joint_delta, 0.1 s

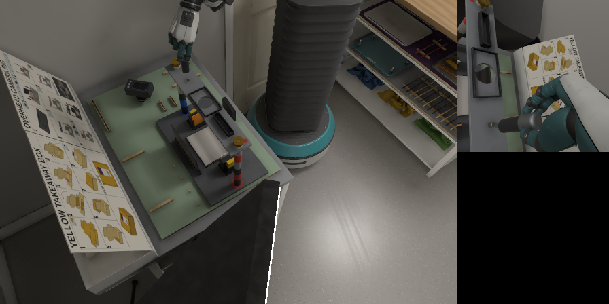R joints 37 50 99 33 -98 3, 490 -539 1201, -4 -25 -97, 99 -17 0, 17, tips 14 29 124, 24 60 126, 6 62 125, -10 43 56, -22 42 51. Torso joints 447. Base. Camera 1312 -424 1948, -53 1 -85, 3 100 -1

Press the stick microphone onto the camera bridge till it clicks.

R481503503501516508485t504527490i497485494m500489495r500500500l500500500 B500500500
